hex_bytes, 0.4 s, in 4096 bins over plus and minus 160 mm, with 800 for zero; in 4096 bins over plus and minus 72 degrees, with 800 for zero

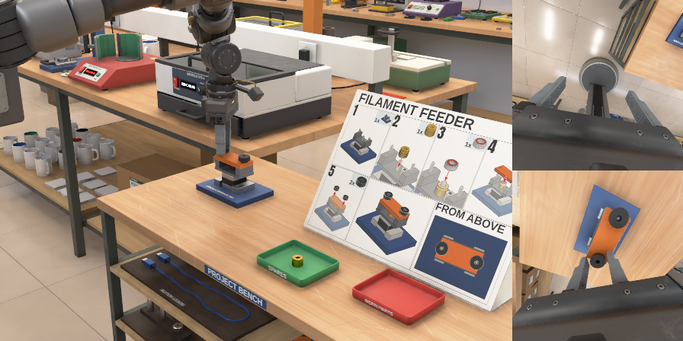R -79 493 1429, 0 100 0, -21 0 -98, 34. L -461 263 1510, 0 100 0, 73 0 -68, 110. Base. Camera 596, 0 36 93, 100 1 0

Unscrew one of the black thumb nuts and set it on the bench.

7F47FF7FE800800955B05800800800800800800000800800800
